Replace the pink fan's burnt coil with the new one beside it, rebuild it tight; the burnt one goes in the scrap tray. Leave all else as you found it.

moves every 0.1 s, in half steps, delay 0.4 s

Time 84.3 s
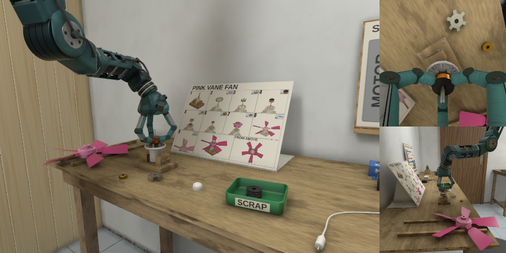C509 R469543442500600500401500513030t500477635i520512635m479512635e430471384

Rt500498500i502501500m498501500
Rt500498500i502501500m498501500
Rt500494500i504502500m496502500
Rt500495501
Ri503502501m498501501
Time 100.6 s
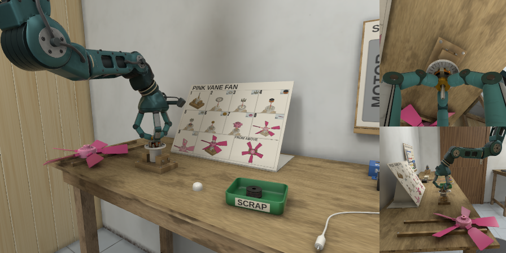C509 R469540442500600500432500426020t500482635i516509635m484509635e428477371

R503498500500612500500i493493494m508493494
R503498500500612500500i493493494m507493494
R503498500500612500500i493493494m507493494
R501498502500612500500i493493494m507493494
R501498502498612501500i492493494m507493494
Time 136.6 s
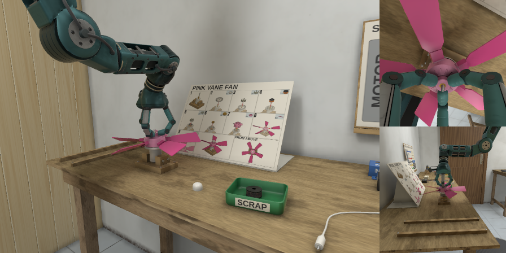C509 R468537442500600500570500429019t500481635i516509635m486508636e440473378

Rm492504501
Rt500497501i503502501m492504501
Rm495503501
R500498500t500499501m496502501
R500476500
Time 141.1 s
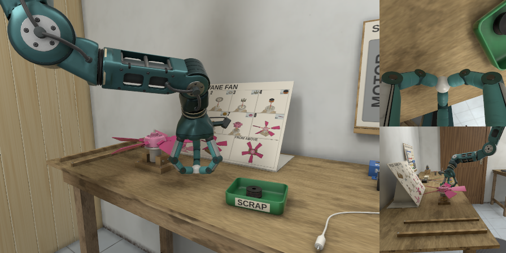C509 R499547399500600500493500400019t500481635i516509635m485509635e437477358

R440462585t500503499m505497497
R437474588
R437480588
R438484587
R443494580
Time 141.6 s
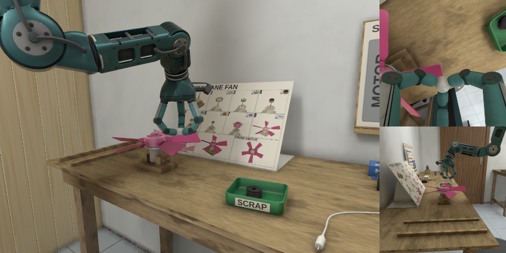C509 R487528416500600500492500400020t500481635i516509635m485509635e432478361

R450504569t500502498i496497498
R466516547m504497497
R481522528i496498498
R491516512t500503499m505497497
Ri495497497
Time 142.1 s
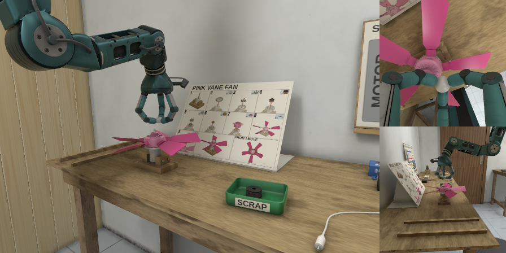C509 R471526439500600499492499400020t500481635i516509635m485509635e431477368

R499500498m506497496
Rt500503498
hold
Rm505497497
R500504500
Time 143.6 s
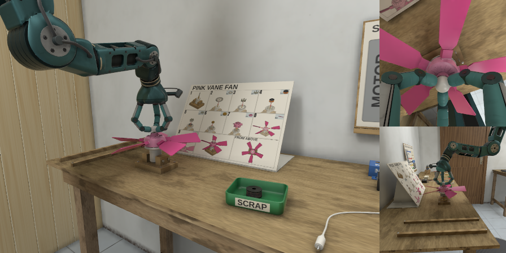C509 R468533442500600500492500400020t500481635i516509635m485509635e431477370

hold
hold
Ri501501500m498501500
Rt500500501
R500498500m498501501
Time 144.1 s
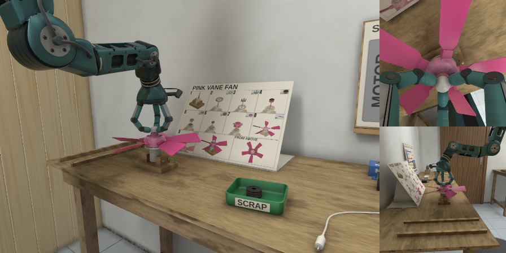C509 R468533442500600500492500400025t500478635i518510636m483510636e431477370

R500494500t500500501
R500488500i501500501
R500486500t500505500i496498500m504498500
R500486500t500505500
R500490500t500505500i496498500m504498500
Rt500504500i496498500m504498500
R500502500t500501499i497498498m503498498
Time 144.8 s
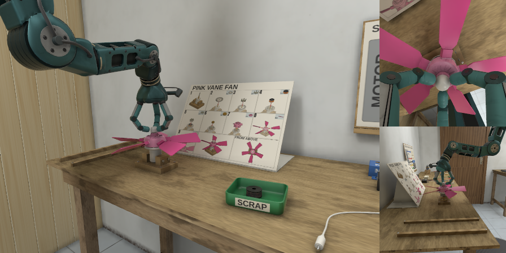C509 R468532442500600500492500400028t500478636i519511636m481511636e431477370

R500506500t500508494i488493491m512493491
R500510500t500507495i490494493m510494493
R500516500i492496496m508495495
R500520497t500501501i500500502m501500501
R499526496t500498503i502501504m498501503
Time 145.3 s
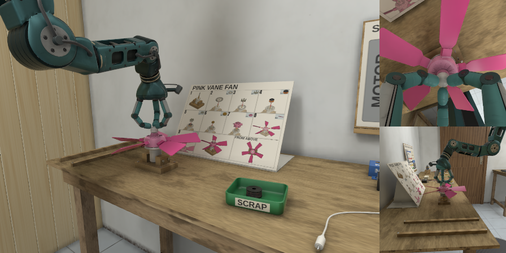C509 R469530442500600500492500400016t500484636i514508636m486508636e431477370

R501528494
R501534494
hold
R501534494
hold
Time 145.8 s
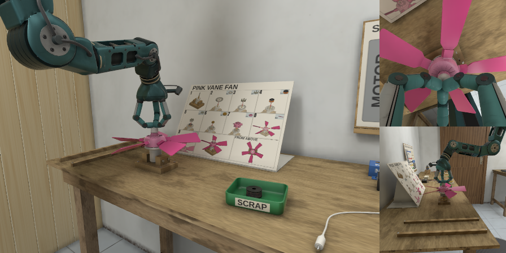C509 R469531443501600502492502400001t500490631i507504630m492504630e431477370

hold
R501516494t500496505i504502506m497502505
R501494494t500488507i511506508m490506507
R499464493t500480507i519511508m482510507
R495436487t500481504i519511505m481511505
R478426462t500488501
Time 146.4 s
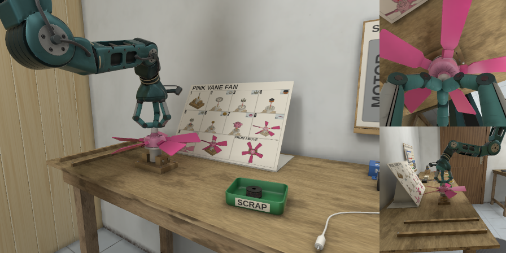C509 R469531443501600502492502400002t500490631i507504630m492505630e431477370

R462438436
R458458424
R462476426
R468486436
R474490454
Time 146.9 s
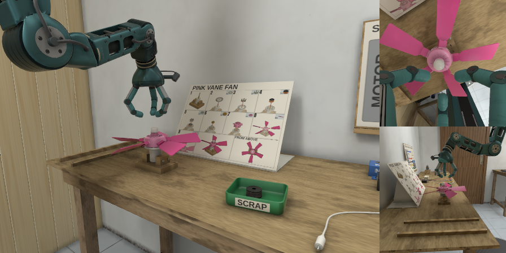C509 R464517435500600501493501400049t500467638i528516638m472516638e428478365

R486494475
hold
R500502500
hold
hold
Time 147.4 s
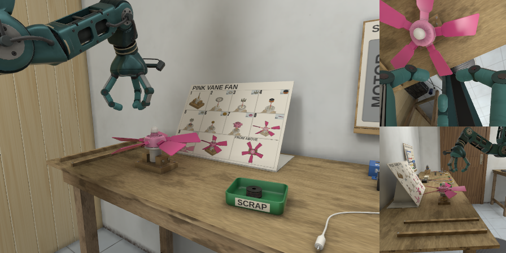C509 R456512421500600501492501400050t500466638i529517638m471517638e420480353

hold
hold
hold
hold
hold
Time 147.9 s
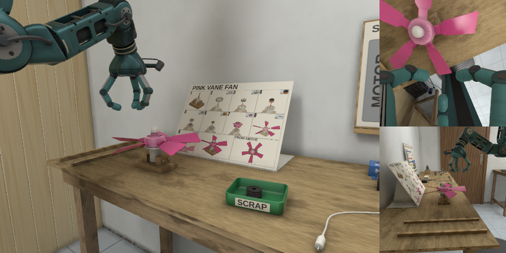C509 R456513421500600500492500400050t500466638i529517638m471517638e420480353

hold
hold
hold
hold
hold
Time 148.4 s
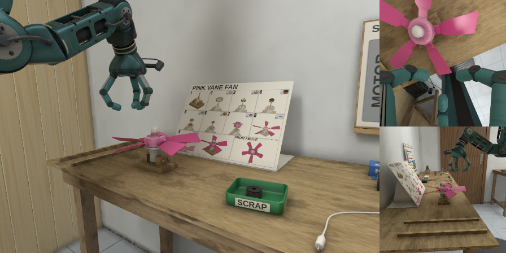C509 R456513421500600500492500400050t500466638i529517638m471517638e420480353

hold
hold
hold
hold
hold
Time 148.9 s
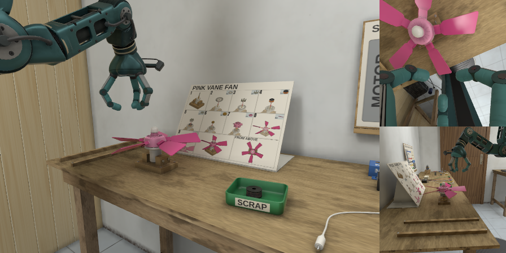C509 R456513421500600500492500400050t500466638i529517638m471517638e420480353

done
